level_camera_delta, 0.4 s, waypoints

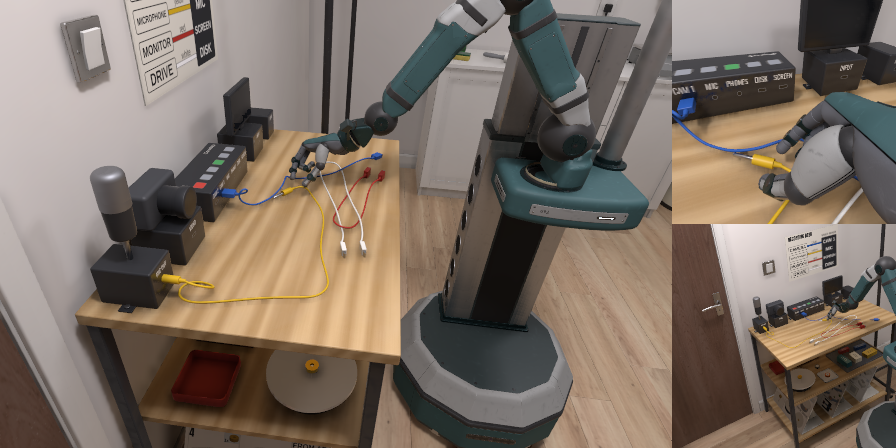R -64 484 925, -45 77 -45, -71 0 71, 16, tips 15 25 124, 16 69 125, 6 44 75. Base. Camera 525, 3 55 83, 100 -5 0

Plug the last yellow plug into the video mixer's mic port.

R475525498500500500501t500500500i500500500m500500500 B500500500
